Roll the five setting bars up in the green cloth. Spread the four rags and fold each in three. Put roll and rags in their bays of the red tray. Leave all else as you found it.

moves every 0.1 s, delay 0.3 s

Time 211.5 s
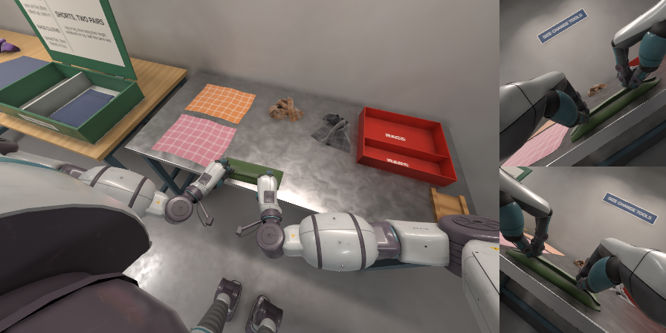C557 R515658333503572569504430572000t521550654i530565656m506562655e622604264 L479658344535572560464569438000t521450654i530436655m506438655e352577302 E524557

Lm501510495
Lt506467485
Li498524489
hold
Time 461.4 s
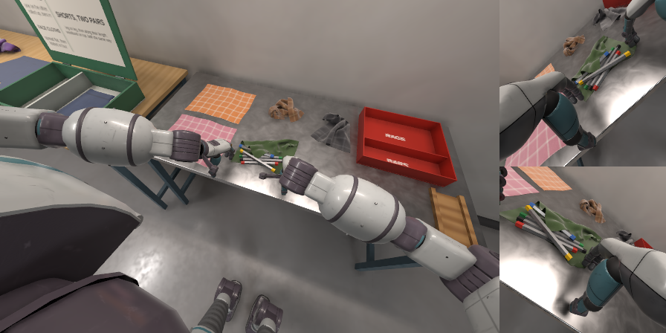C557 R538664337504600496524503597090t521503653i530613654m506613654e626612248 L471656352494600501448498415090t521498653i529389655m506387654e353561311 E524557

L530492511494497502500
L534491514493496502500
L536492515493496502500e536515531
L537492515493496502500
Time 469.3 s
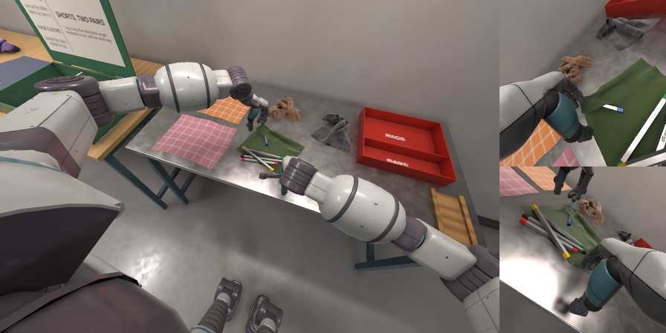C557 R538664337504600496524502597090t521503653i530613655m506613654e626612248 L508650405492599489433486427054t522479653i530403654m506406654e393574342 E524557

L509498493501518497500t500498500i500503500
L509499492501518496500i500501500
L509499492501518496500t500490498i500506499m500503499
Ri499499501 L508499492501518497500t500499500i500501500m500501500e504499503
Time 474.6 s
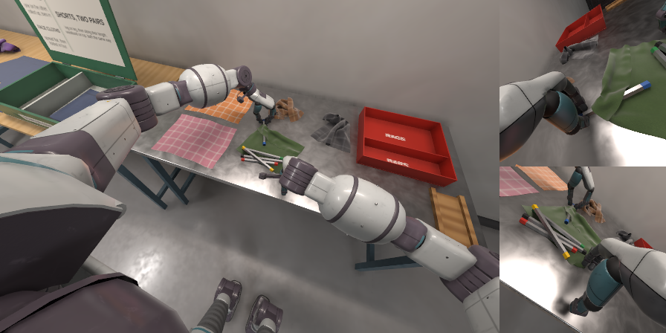C557 R538663337504600496524502597090t521503653i530613654m506613654e626612248 L518663426500600500400500495012t522457653i529426654m506424654e417584348 E524557

Lt500497499
L500501500
L499500500m500502499
L498498500
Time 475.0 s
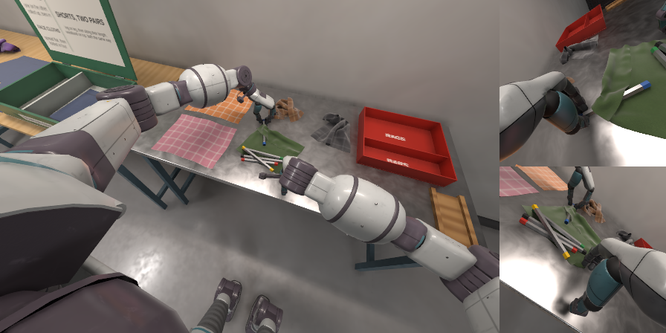C557 R538663337504600496524502597090t521503653i530613655m506613654e626612248 L518663426500600500400500495011t522457652i530427654m506425654e417584348 E524557

Ri500500499 L497496500
L496495500i500502500
L493494500
L490495500e492493500
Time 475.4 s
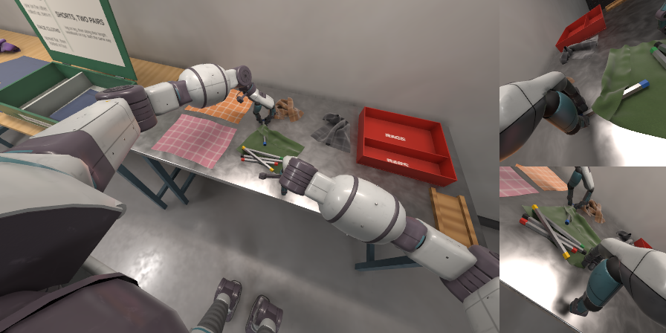C557 R538663337504600497524502597090t521503653i530613655m506613654e626612248 L518663426500600500400500495010t522456652i530427654m506425654e416584348 E524557

L489496500t500498500i500502499m500501500
L489497500t500498500i500502499
L493499499t499503502i500501501m500501501
Lt499501502i500501501m500503501
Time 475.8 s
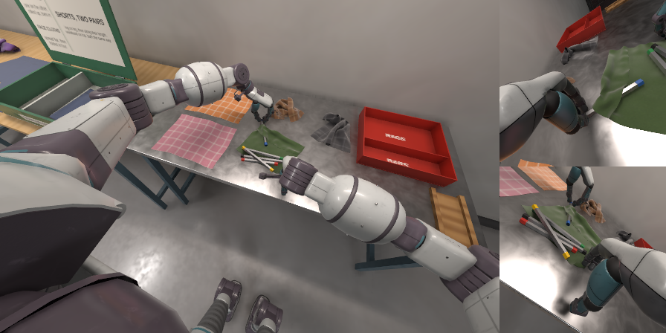C557 R538663337504600496524503597090t521503653i530613654m506613654e626612248 L515660425500600500400500495006t522454651i529428654m506427653e413582348 E524557

Ri501499501 Lt499500501i500502501m500504501
Lt500496500i500505500m500505500
Lt500495500i500505500m500505500
Lm500504500
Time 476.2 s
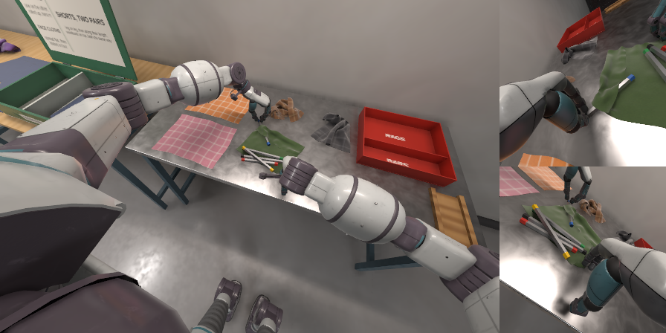C557 R538664337504600496524503597090t521503653i530613654m506613654e626612248 L512659425500600500400500495006t521455653i529430655m506428654e411581348 E524557

Lt500498499m500501499
Lt502486495i500511496m500505498
L501501500500498500500i500510496m500503498
L501501498500495500500t501498499i500500499m500496500
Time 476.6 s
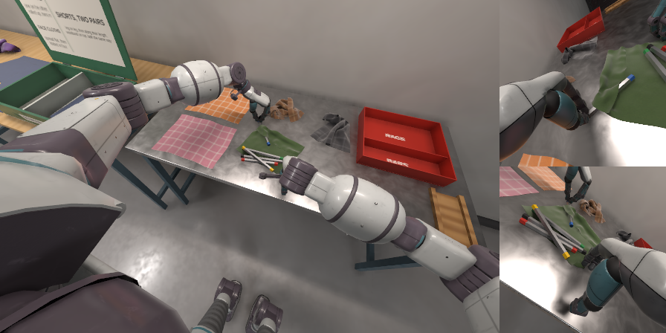C557 R538664337504600496524502597090t521503653i530613655m506613654e626612248 L512659425500600500400500495000t521451653i529434655m506433655e411581348 E524557

L502500496500492500500t500512501i500487500m500486502
Ri500500499 L502500494500490500500t500518501i500485501m500482501
L503500494500489500500i500485500m500486501
L503500495500491500500
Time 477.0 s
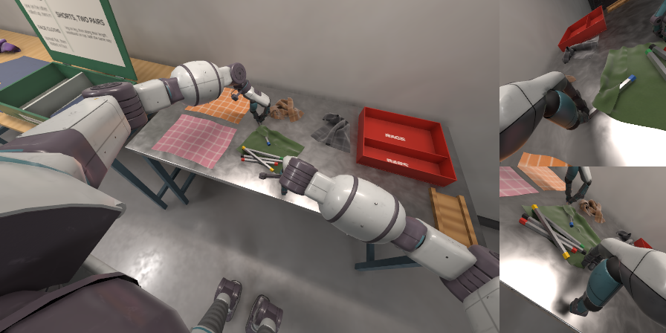C557 R538664337504600496524502597090t521503653i530613655m506613654e626612248 L512660425500600500400500493000t521448652i530436654m506437653e410581347 E524557

L502501497500494500500
L500505499
L500509500
Ri500499501 L500510500
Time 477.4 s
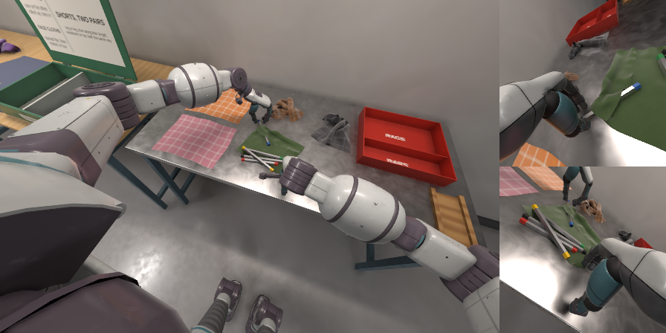C557 R538664337504600496524503597090t521503653i530613654m506613654e626612248 L513659423500600500402500478025t521464653i530420655m506419654e406580346 E524557

L500508500
hold
hold
Lt500498500m500502500
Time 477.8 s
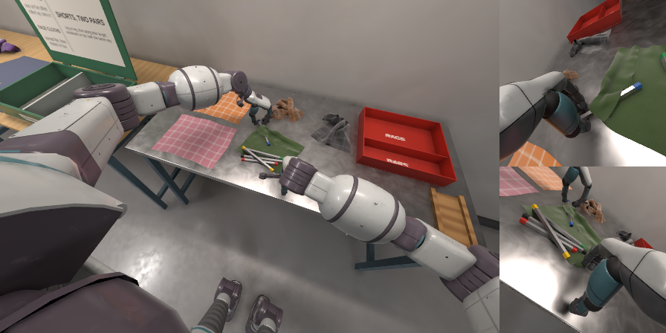C557 R538664337504600496524503597090t521503653i530613654m506613654e626612248 L513662422500600500403500475028t521466653i530418654m506418655e406581346 E524557

Lt500499500m500501500
Lt500495499i500501500m500502499
Lt500499500i500500501m500501500
Lt500499500i500503500m500502500
Lt500497500
Lt501491498i500505498m500503499
Lt501488497i500506498m500504499
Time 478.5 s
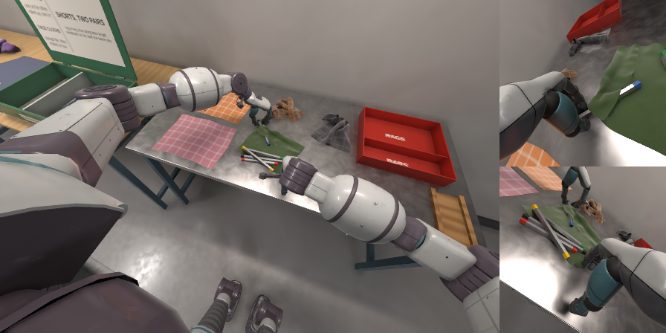C557 R538664337504600496524502597090t521503653i530613655m506613654e626612248 L513663422500600500403500475024t521463653i530418655m506420654e406582346 E524557

Lt500502500i500499500m500501500
Lt499506502i500500502m500499501
Lt499505501i500497501m500499500
Lt500496499i500502499m500502499
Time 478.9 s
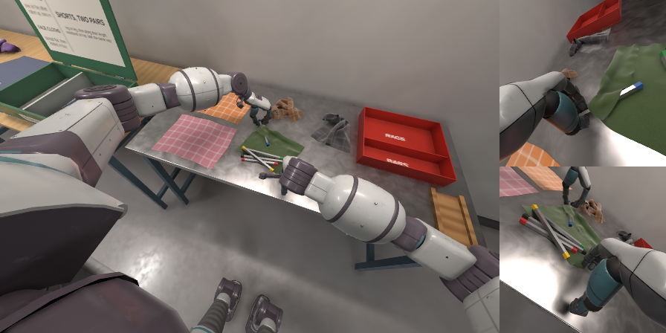C557 R538664337504600496524502597090t521503653i530613655m506613654e626612248 L513663422500600500403500475014t522456652i530423653m506422654e406582346 E524557

Lt501492498i500503498m500504499
Lt500499501i500503501m500502501
Lt500505501i500501501m500500501
Li500501501m500498500
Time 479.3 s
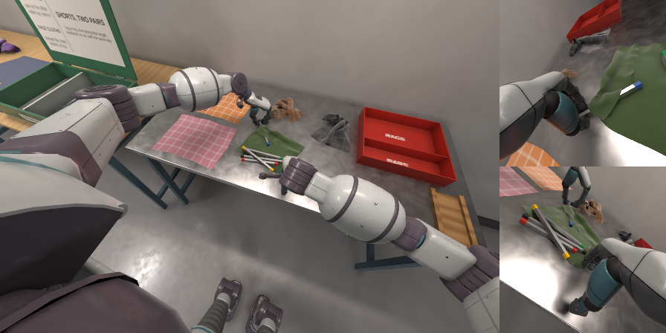C557 R538664337504600496524502597090t521503653i530613655m506613654e626612248 L513663422500600500403500475015t522458652i530423654m506423654e406582346 E524557

Lt500499500m500501500
Ri499500500 Lt500492499i500504499m500503499
Ri499500500 Lt500500501i500501500m500501500
Ri500500499 Lt500501500
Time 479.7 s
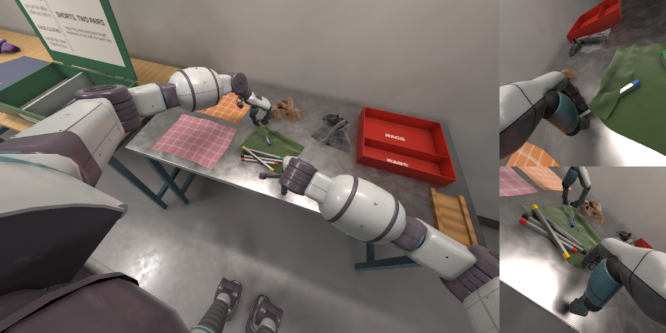C557 R538664337504600496524502597090t521503653i530613655m506613654e626612248 L513663422500600500403500475017t522461653i530425654m506424654e406582346 E524557

Lt501497499i500503499m500501500
Ri501500500 Lt501490497i500506498m500503499
Lt501486496i500509497m500505498
hold
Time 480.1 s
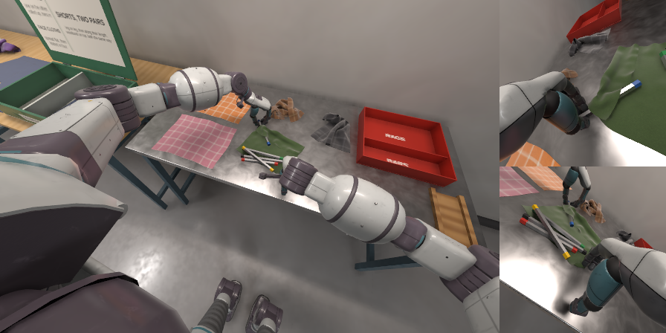C557 R538664337504600496524503597090t521503653i529613654m506613654e626612248 L513663422500600500403500475014t521459653i530425655m506425654e406582346 E524557

Lt501489497
Lt501493498i499506498m501503499
Lt500498499i499503499m501501500
Ri500499501 L499501503t500499500i500502500
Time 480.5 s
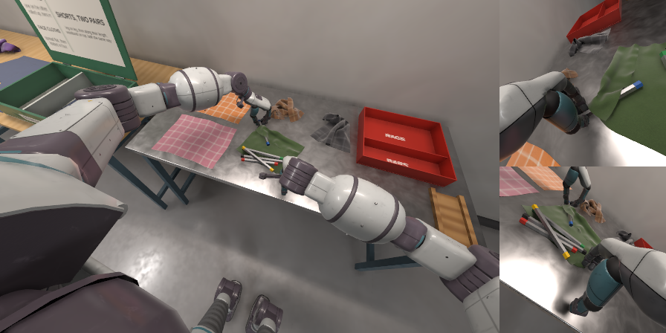C557 R538664337504600496524503597090t521503653i530614654m506613654e626612248 L513663422500600500403500475008t521455652i530428654m505427653e406582346 E524557

L498501506
L497501512
L496502516t501496499
Ri500499500 L495502520
L495501522e512499505
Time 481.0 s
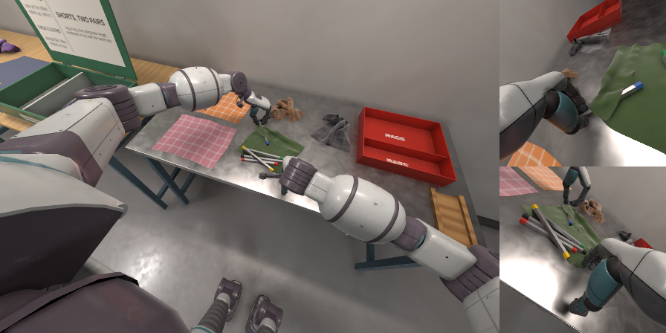C557 R538664337504600496524502597090t521503653i530613655m506613654e626612248 L513663423500600500403500475009t521457652i530428654m506427654e407582346 E524557

L495501523e514498506
L496502523
L498501524
L499501526500501500500
